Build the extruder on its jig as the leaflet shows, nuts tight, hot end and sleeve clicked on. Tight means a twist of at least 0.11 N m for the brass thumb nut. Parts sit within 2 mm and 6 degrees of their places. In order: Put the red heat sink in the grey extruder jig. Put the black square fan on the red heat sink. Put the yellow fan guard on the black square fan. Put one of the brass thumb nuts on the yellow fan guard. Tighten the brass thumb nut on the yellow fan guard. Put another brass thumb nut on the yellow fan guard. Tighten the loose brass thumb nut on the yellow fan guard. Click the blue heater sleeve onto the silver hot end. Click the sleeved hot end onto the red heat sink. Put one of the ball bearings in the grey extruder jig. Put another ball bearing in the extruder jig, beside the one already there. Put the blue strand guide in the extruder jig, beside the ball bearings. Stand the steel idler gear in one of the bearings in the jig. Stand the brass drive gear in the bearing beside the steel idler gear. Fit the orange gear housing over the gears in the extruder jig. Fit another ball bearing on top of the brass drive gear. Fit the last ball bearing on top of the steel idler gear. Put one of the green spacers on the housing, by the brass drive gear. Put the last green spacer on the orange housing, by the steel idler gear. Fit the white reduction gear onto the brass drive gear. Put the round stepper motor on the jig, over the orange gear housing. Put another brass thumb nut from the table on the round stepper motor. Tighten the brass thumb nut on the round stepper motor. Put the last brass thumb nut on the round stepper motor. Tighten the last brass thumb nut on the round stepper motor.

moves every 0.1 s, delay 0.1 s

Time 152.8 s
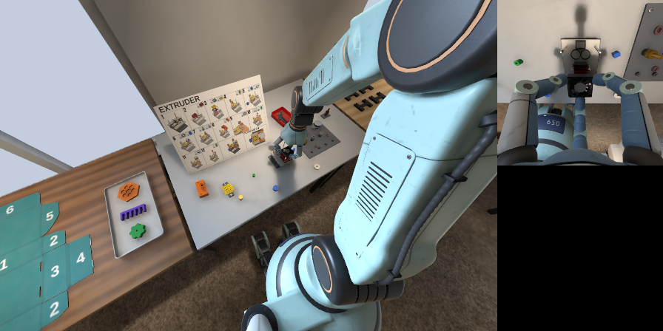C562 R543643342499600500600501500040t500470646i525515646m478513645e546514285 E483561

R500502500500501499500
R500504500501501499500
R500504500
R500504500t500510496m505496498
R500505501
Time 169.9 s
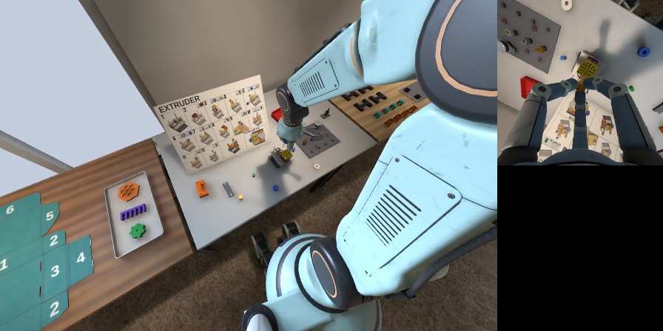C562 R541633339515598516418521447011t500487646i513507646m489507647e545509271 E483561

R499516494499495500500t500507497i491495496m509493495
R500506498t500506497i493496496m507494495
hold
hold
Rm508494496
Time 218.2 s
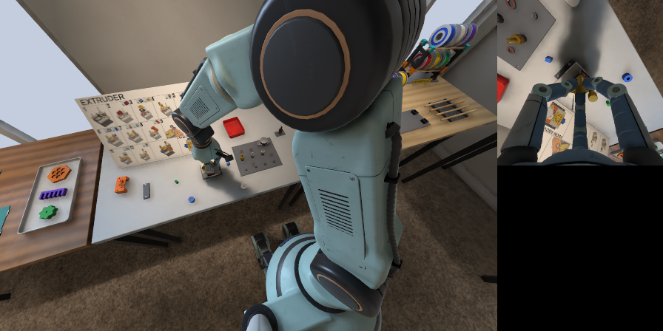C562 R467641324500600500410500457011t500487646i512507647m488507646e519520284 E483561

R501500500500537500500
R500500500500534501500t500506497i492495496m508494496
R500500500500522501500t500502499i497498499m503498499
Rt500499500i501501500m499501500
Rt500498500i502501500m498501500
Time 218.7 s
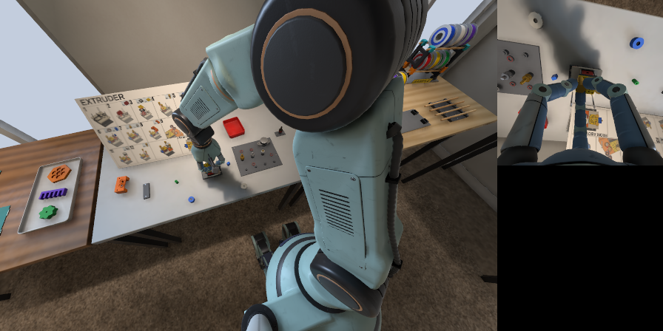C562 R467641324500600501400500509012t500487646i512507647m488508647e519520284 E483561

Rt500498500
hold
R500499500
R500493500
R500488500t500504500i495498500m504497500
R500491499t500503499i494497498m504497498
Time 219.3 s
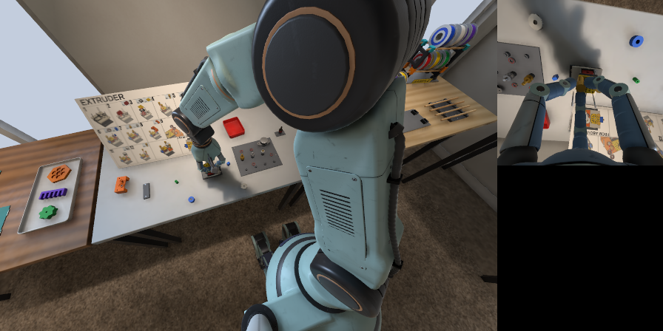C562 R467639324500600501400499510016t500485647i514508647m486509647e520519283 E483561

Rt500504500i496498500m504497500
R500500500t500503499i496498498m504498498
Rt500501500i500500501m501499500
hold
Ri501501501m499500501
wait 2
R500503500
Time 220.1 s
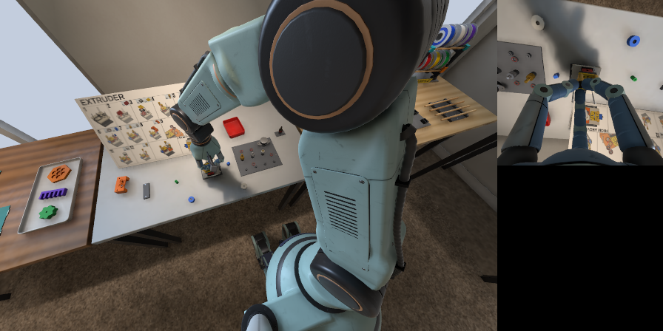C562 R467638324500600500400500510007t500489646i510506647m490505647e521519282 E483561

R500507500500504500500
R500506500499524500500
R500503500499546500500
R501503500499556500500
R501503500500558500500i499501500
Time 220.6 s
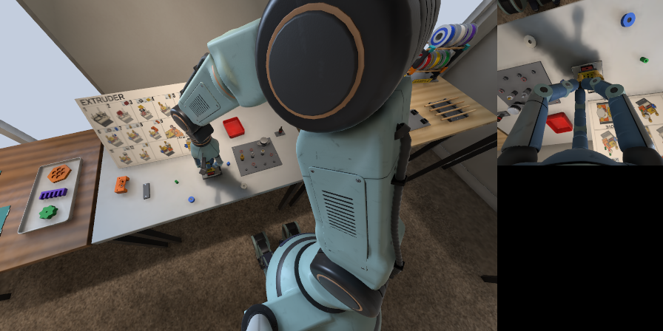C562 R467639324499600500421499561006t500489646i510505647m491505646e520519283 E483561

R501503500500559500500
R500503500499560500500m499500501
R501503500499559500500i498502500
R501503500499558500500
R501503500500558500500
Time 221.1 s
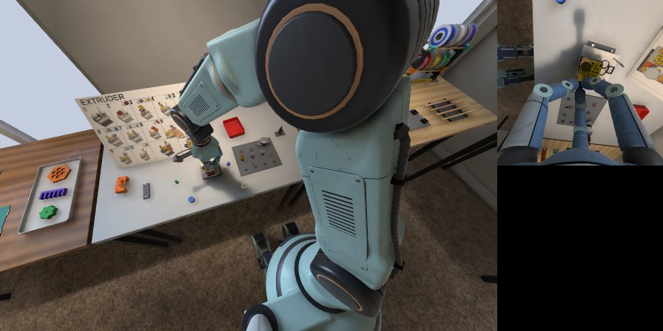C562 R467639324500600500516500599006t500489646i511504647m491505646e520520283 E483561

R501503500500559500500m498501502
R500503499500558500500i497503500
R500503500499559501500t500500501
R501503500499557501500
R501504500500559500500i497503499
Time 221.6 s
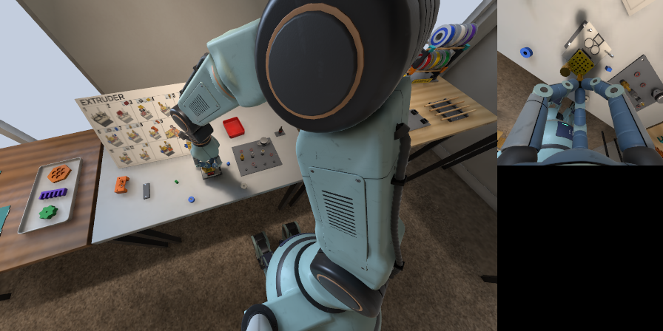C562 R467639324499600500591500542006t500489647i509506647m491505646e520520283 E483561

R500503500500559500500m497502502
R500503500500550500500i500501500
R500500500500509500500i501499501m496501502
R500498500500466500500i502498501
R500498500500445499500t500501499
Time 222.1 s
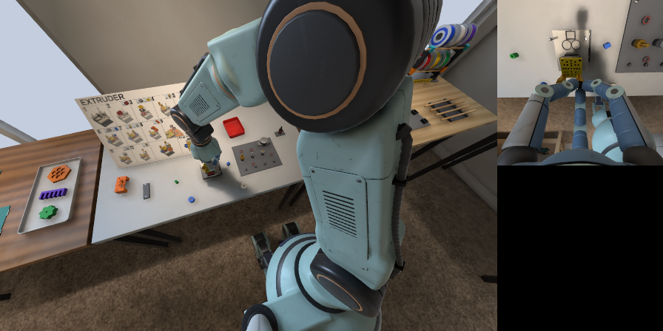C562 R467638324500600500600500494008t500489647i509507647m489506648e520519283 E483561

R500498500500440499500t500500499m501500499
R500499500500439500500m502499499
R500500500500440500500m502499499
R500500500500440500500
R500500500500440500500
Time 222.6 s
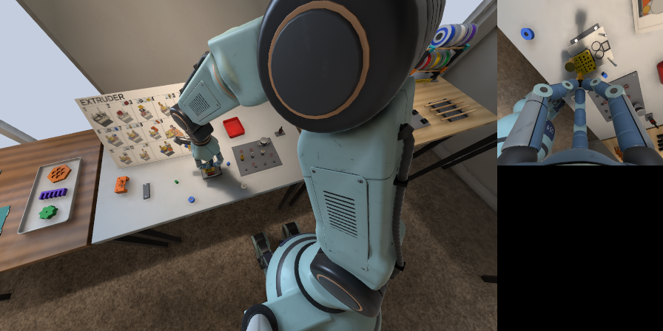C562 R467638324500600500558500582007t500489646i509506647m490506647e520519283 E483561

R500500500501441500500
R500500500501441500500
R500500500500440499500
R500500500500439499500
R500500500500439499500
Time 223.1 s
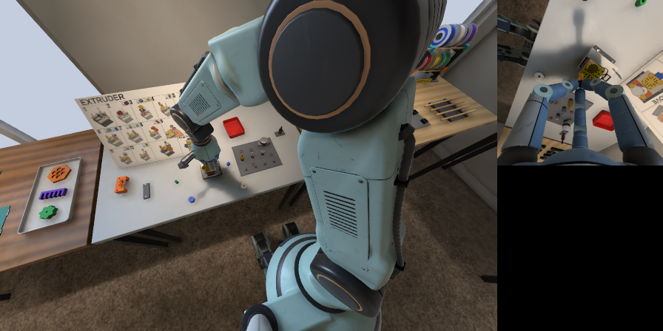C562 R468638324500600500442500582006t500489646i509506647m490506647e520519283 E483561

R500500500500440500500
R500500500500441500500
R500500500501441500500
R500500500501439499500
R500500500500440499500
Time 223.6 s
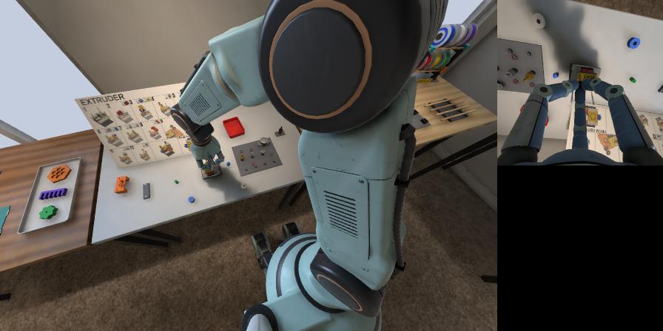C562 R468638324500600500401500484006t500489646i509506647m490506647e520519282 E483561

R500500500500440499500
R500500500500440500500
R500500500500440500500
R500500500501439500500
R499500500501440500500
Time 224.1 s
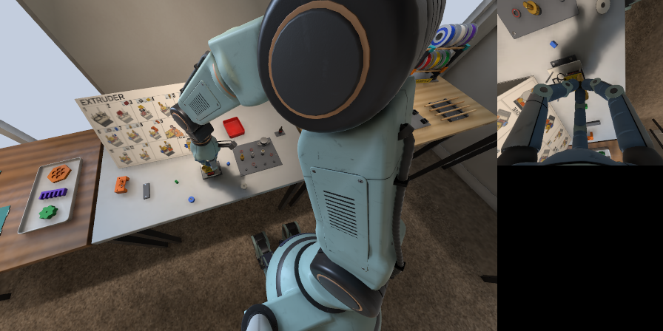C562 R468638324500600500472500404006t500489646i509506647m490506647e520519283 E483561

R500500500500440499500
R500500500500440499500
R500500500500445500500
R500500500500465500500
R500500500501487500500
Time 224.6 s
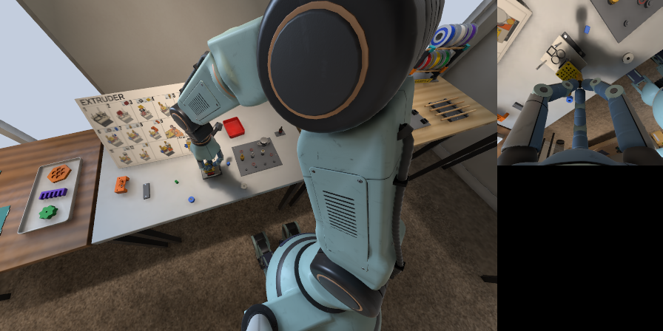C562 R467638324500600500563500422006t500489646i509506647m490506647e520519283 E483561

hold
hold
R500503500
R500506500500504500500
R500505500499525500500
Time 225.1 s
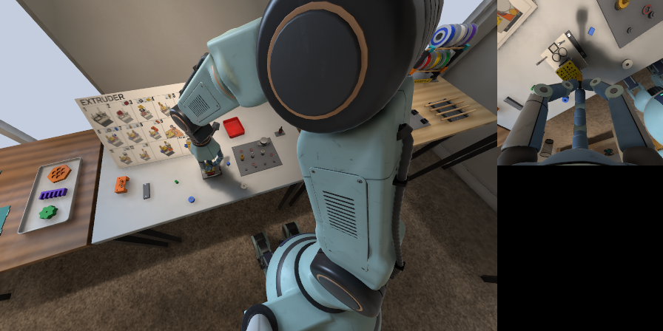C562 R467639324500600501563501422006t500489646i509506647m491506647e520519283 E483561

R501503500499548500500t500500501
R501503501500558500500
R500503500500561500500
R500503500500561500500
R501503500499561500500
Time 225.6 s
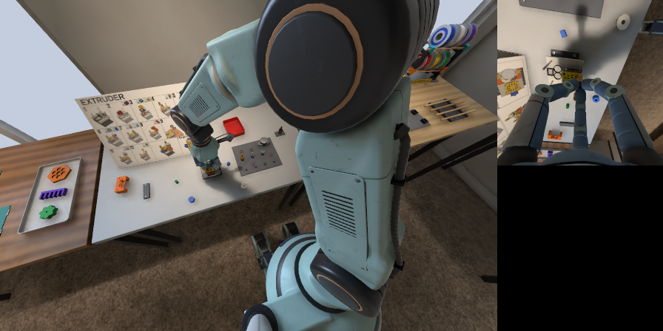C562 R467639324500600501469501405006t500490647i509506647m491506647e520520283 E483561

R501503500499562501500i501500499m499499499
R501503500500560500500
R501503500500561500500m499498500
R501503500499560500500i500499500
R501503500499561500500
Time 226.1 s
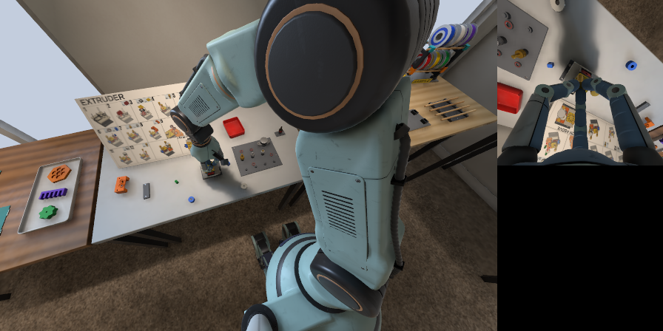C562 R467639324500600501401500488007t500490646i510506646m490507646e520520283 E483561

R501503500499561500500t500498501m500497500
R501503500500560500500
R501503500500561500500m499497500
R501503499499561501500t500497501i498499500
R501503499499561501500m499497500
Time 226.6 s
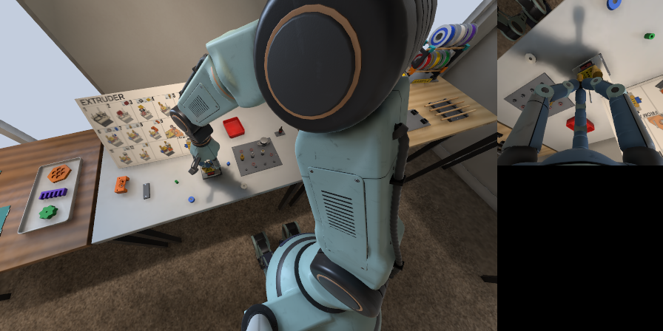C562 R467639324500600500445499584006t500489647i511505646m491506646e520520283 E483561

R501503499499561500500m499497500
R501503499499561500500i498500500
R501503499500561500500
R501503499500561500500
R501503499499560500500
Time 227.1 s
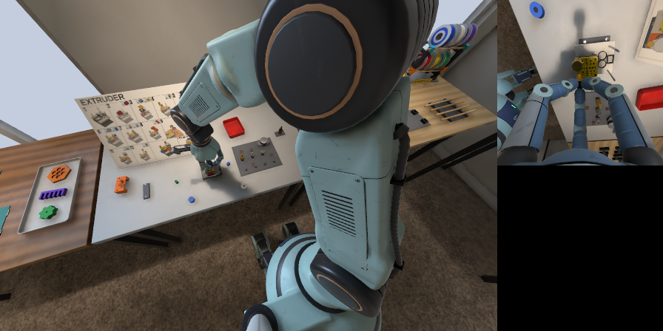C562 R467639324500600501542499591007t500488647i510505647m491505646e520520283 E483561

R501503499499561500500t500499500i498501500
R500503499499561500500t500500501m499498501
R500503499500561500500t500501500
R500503499500561500500
R500502499500554501500i498502500
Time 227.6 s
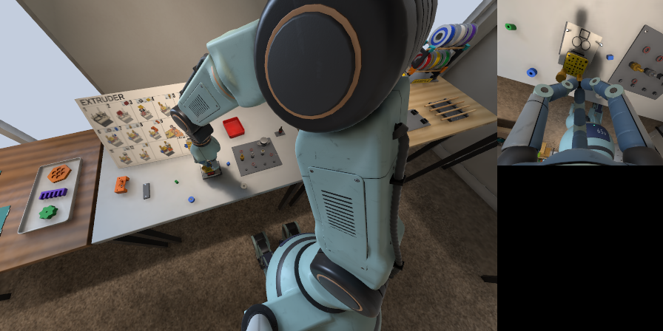C562 R467639324500600500600500491006t500488647i510505647m490505647e520520283 E483561

R500500500500511500500m499499500
R500497500500467499500
R500497500500445499500i500500499
R500499500500441500500i501499500m500501500
R500500500500440500500m501502500
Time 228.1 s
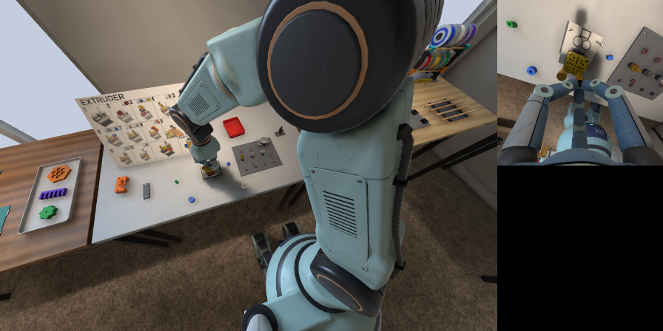C562 R467638324500600500596500528006t500488647i508506646m490504647e520519283 E483561

R500500500500440500500
R500500500500440500500i501500500
R500500500500440499500
R500500500500439499500
R500500500500440500500
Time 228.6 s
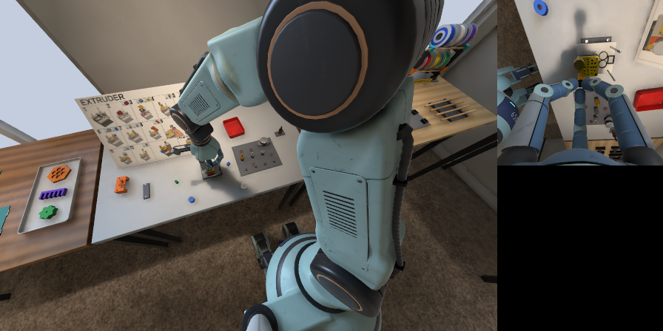C562 R467638324500600500505500600007t500488647i509506647m491506647e520519283 E483561

R500500500500441500500
R500500500500441500500
R500500500500440500500
R500500500501439500500
R500500500501439499500
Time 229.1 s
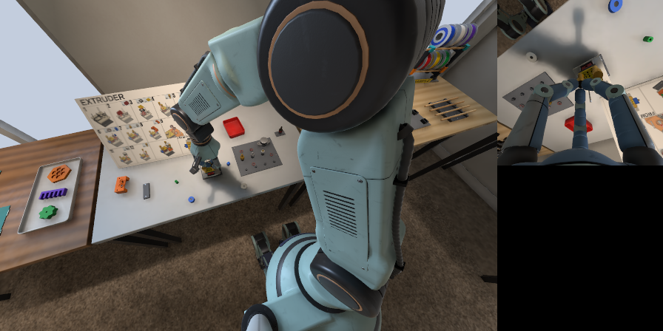C562 R467638324499600500413499549007t500488647i510506647m491506647e520519283 E483561

R500500500500440499500
R500500500500441499500
R500500500500440500500
R500500500500440500500
R500500500501441500500
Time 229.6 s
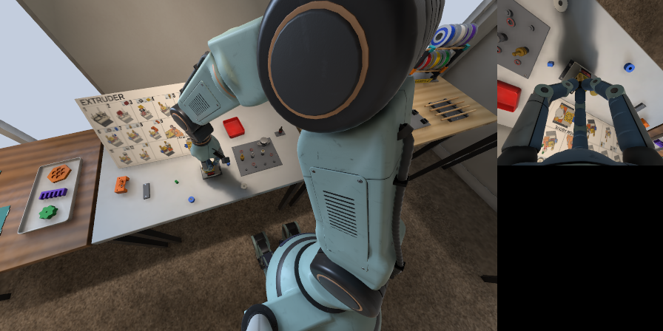C562 R467638324500600500418500443007t500488647i510506647m491506647e520519283 E483561

R500500500501440500500
R500500500500440499500
R500500500500441499500
R500500500501440500500
R500500500501441500500
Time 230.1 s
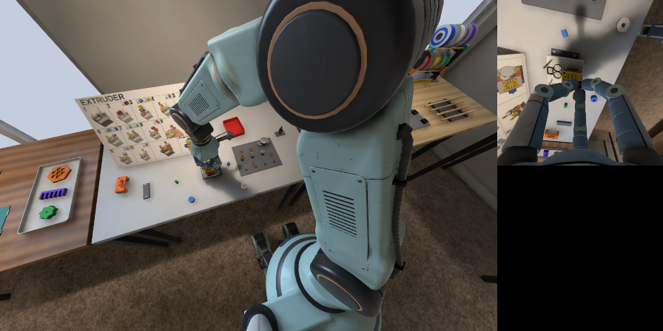C562 R468638324500600500516500401007t500488647i510506647m491506647e520519283 E483561

R500500500500443499500
R500500500500464499500
R500500500500487500500
hold
R500500500
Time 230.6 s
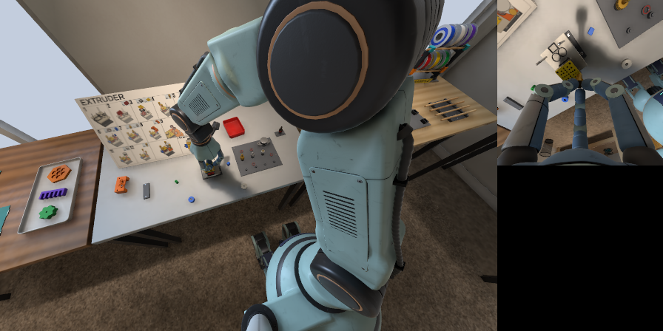C562 R467638324500600500564500424007t500488647i510506647m491506647e520519283 E483561

hold
R500503500
R500506500500504500500
R500505500500523500500
R500503500500544500500
R500503500500554500500m499499500
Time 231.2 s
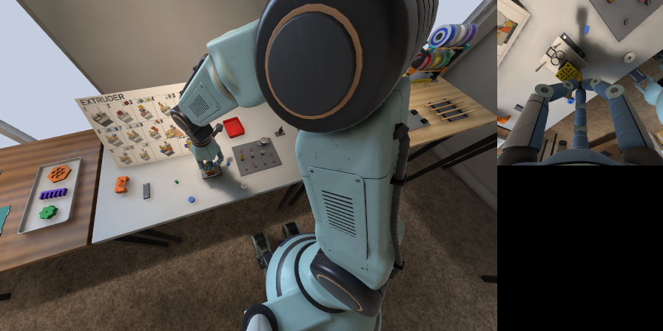C562 R467639324500600500536500407006t500489647i510506647m491506646e520520283 E483561

R501503500500556500500
R501503500499556500500
R501503500499557501500
R501503501500557500500
R501503500500556500500m498498501
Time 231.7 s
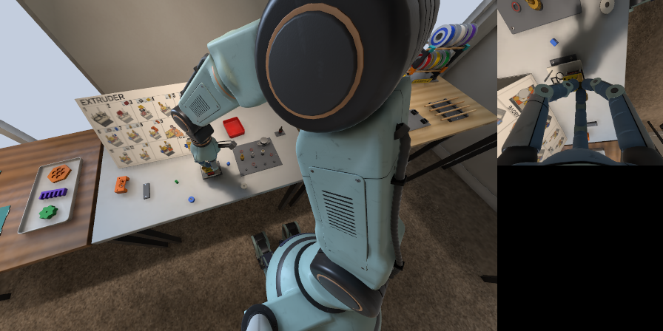C562 R467639324500600501439500421007t500489647i510506647m491507646e520520283 E483561

R501503500499557500500i500499500m498497501
R501503500499556500500m498496501
R501503500499556500500
R501503500499557500500
R501503500499557500500i499499500
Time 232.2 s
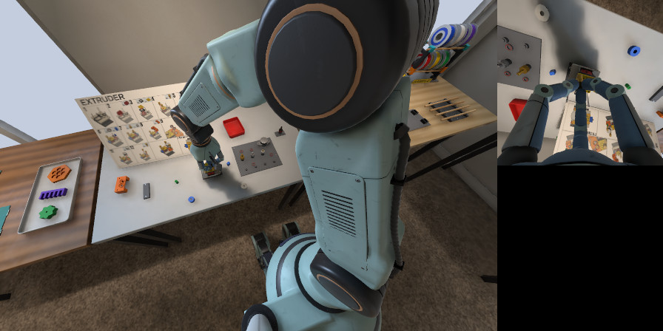C562 R467639324499600500401499513007t500489647i510506647m491507647e520520283 E483561

R502503500499557500500m497496500
R502503500499557500500
R502503499499557500500m497495500
R501503499499556500500
R501503499500556500500
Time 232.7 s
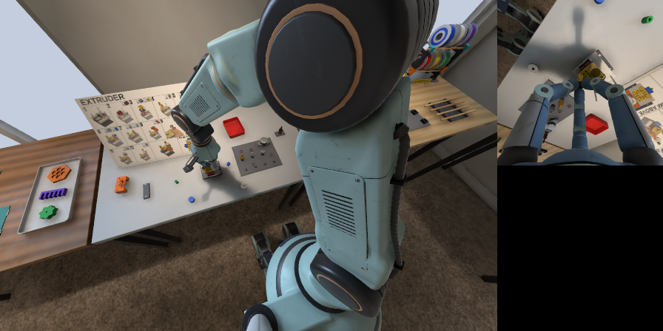C562 R467639324499600500462500593007t500489647i510505647m489504646e520520283 E483561

R501503500500556500500i498500499
R501503499499556500500m499499501
R501503499499556500500m500500501
R501503499499557500500t500500499
R501503499499557500500m500501500
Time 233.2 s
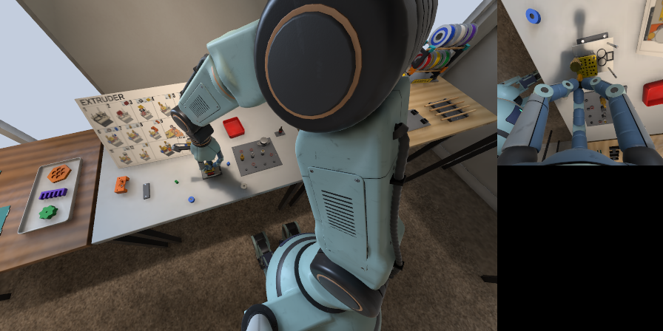C562 R467639324500600500560500580007t500489647i510505647m490503647e520520283 E483561

R501503500500557500500i497500499
R500502500500557500500i497501499m500502500
R500502499500557500500t500501500
R500502499499556500500i496499498m504500498
R501502500499548500500t500504498i493497496m508497496
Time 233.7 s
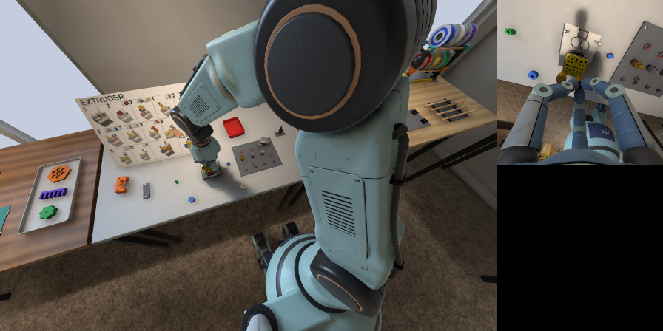C562 R467639324500600500599500489006t500489646i510505646m490505646e520520283 E483561

R501499500500509500500t500504498i492497496m508496496
R500497500500466500500t500505498i492497497m508495496
R500497500500445500500t500504498i492496496m509496496
R500497500501441500500t500505498i491494495m510496495
R500499499501440500500t500497502i503502502m497503502
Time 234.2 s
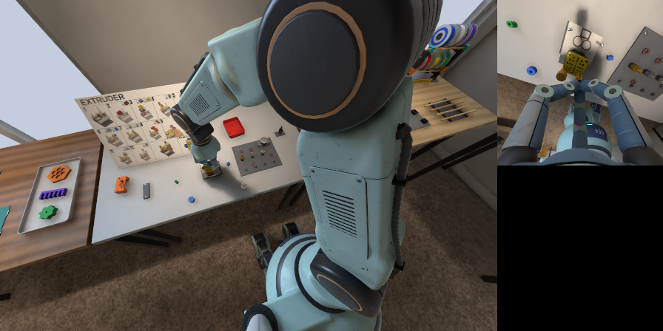C562 R467638324500600500593500537000t500492645i506504645m494503645e520519283 E483561

R500500500500439499500
R500500500500439499500i503502501
R500500500500439500500
R500500500500439500500
R500500500500440499500
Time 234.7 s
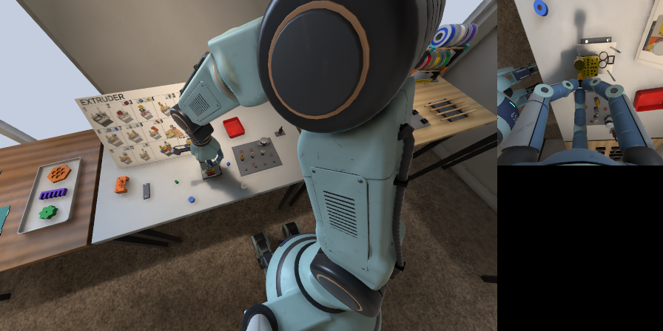C562 R467638324500600500506500600006t500489647i509506646m491506647e520519283 E483561

R500500500500440499500
R500500500500441500500
R500500500500440500500
R500500500501439500500
R500500500501440500500
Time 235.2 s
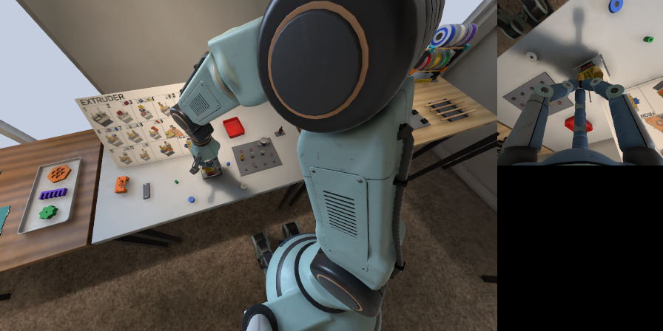C562 R467638324500600500419500559006t500489647i509506646m491506647e520519283 E483561

R500500500500439499500
R500500500500439499500
R499500500500440499500
R500500500500441500500
R500500500500441500500
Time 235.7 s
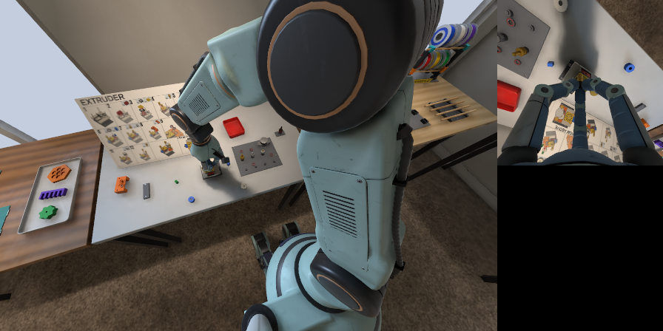C562 R467638324500600500418500442006t500489647i509506646m491506647e520519283 E483561

R500500500501441500500
R500500500501440500500
R500500500501439499500
R500500500500440499500
R500500500500440499500
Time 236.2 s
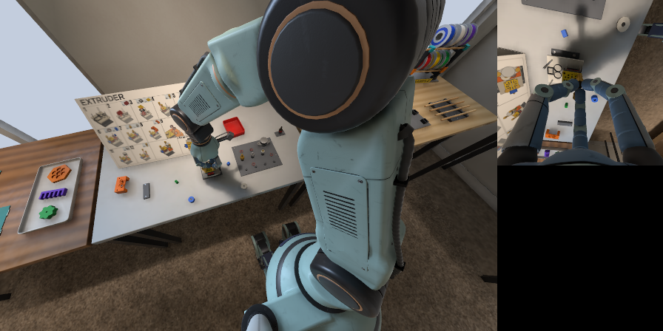C562 R467638324500600500516500401006t500489647i509506646m491506647e520519283 E483561

R500500500500444500500
R500500500500465500500
hold
hold
hold
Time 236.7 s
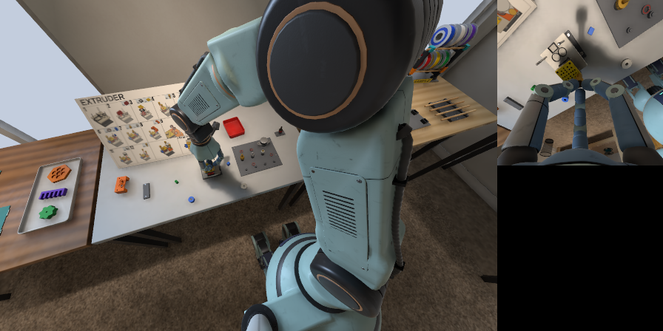C562 R467638324500600500564500423006t500489647i509506646m491506647e520519283 E483561

R500504500
R500507500500504500500
R500505500500525500500
R500503500500547500500
R501503500500558500500m499499500
R501503500500561500500
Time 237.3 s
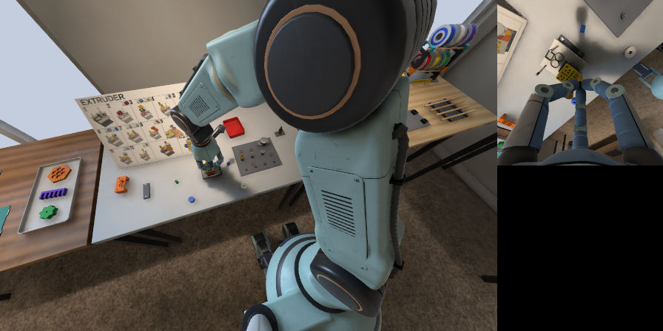C562 R467639324500600500523500403006t500490646i510506646m491506646e520520283 E483561

R501503500499560500500
R501503500499560500500t500499501
R501503500500562500500t500498501m499498501
R501503500500561500500
R501503500499560500500i500499500
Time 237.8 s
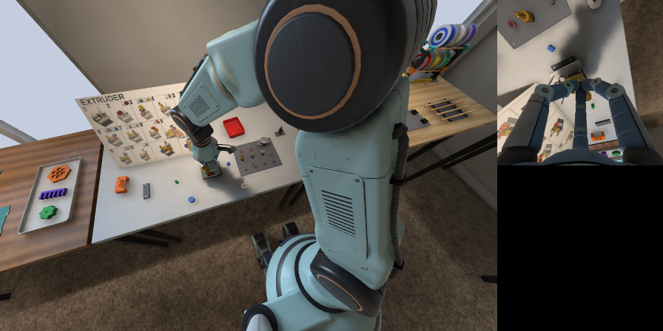C562 R467639324500600501423500436006t500490646i510506646m491507646e520520283 E483561

R501503500499562500500m498497501
R501503500499561500500t500498501
R502503500500561500500
R502503500500561500500
R502503499499560500500m497497500
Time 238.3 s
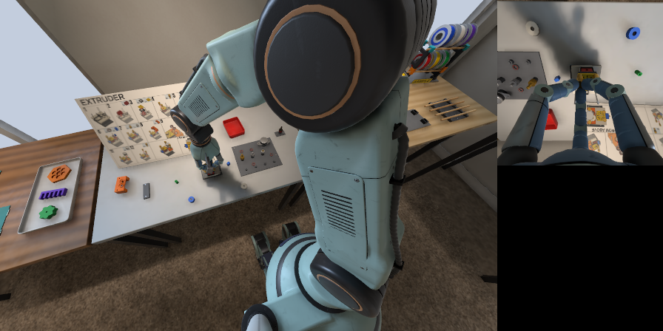C562 R467639324500600501410499543006t500489647i510506647m492506647e520520283 E483561

R502503499499560500500
R501503499499561500500m497496500
R501503499499561500500
R501503500499562500500
R501503500500560500500i498500500
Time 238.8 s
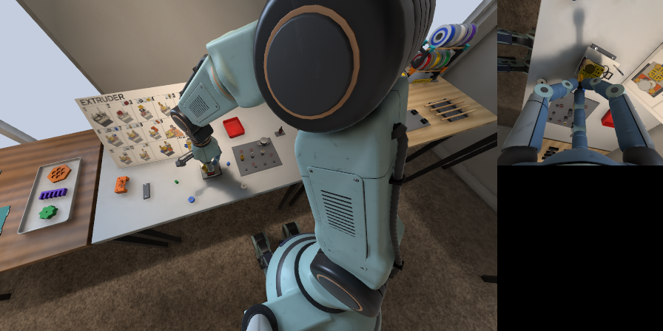C562 R467639324500600500499500600008t500488647i511505647m489504647e519520283 E483561

R501502499500561500500t500500499i498501500m500500501
R501502499500561501500t500501499
R501503500500562501500m501501500
R501502500499561500500i497502500m502502500
R501502500499560500500t500502500
